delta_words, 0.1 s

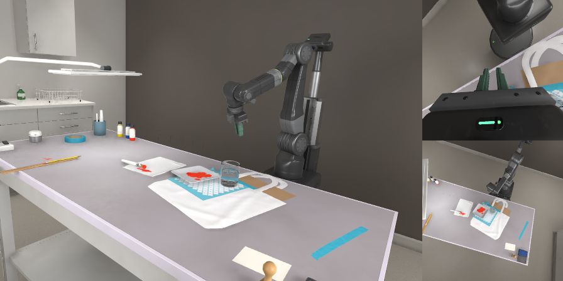R 156 271 1347, 24 91 35, 46 22 -86, 16. Camera 450, 2 23 97, 100 -7 0

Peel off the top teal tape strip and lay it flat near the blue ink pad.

R right 5 down 7 tipnear 2 cw 9 tipright 1
